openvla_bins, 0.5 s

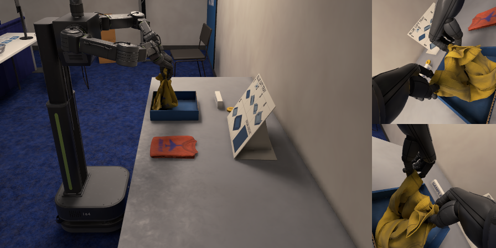R -109 -259 1806, 0 89 46, 88 -22 43, 1, tips 14 29 105, 18 43 106, 4 43 106, -11 39 102, -23 39 92. L -121 -312 1904, -1 88 47, -90 -21 37, 0, tips 18 -45 101, 24 -50 105, 4 -30 101, -10 -38 102, -23 -40 92. Base. Camera 808, 1 -89 -46

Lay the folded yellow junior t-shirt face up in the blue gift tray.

148 146 131 128 128 128 0 128 128 128 128 128 128 128 128 128 128 128 128 128 128 128 148 146 131 128 128 128 0 128 128 128 128 128 128 128 128 128 128 128 128 128 128 128 128 128 128
